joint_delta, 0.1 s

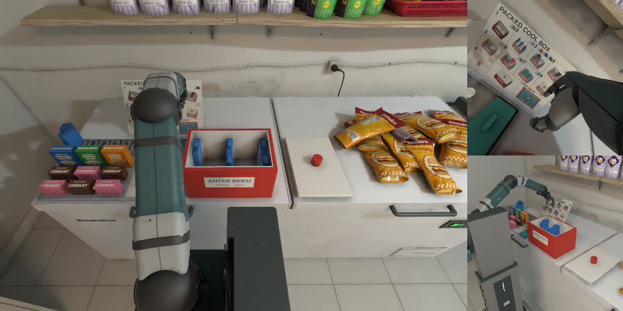R joints 82 51 65 26 9, 181 -728 249, 10 1 -100, 1 -100 0, 36, tips 15 12 124, 15 82 125, 6 44 74. Torso joints 755. Base. Head -90 48. Camera -63 94 865, 0 -67 -74, -100 0 0

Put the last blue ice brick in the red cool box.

Rt500500500i500500500m500500500 B519500500
